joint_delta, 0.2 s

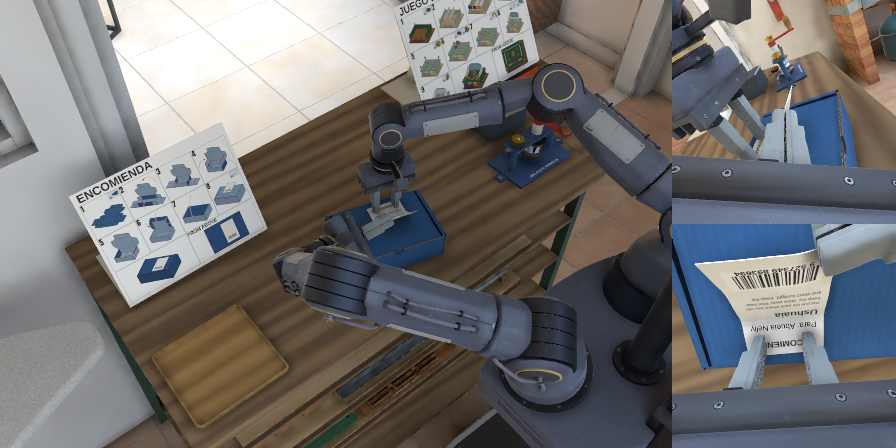R joints -18 74 42 54 -57 81 73, 537 123 79, 0 0 -100, 26 96 0, 35. L joints 42 51 21 91 41 78 9, 468 178 120, 1 -100 -10, -83 4 -56, 0. Torso joints 540. Base. Camera -213 760 1150, 54 -37 -76, -59 -81 -3

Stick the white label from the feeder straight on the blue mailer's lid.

R501502499502500497501500 L498500500499500499502513 B500500500
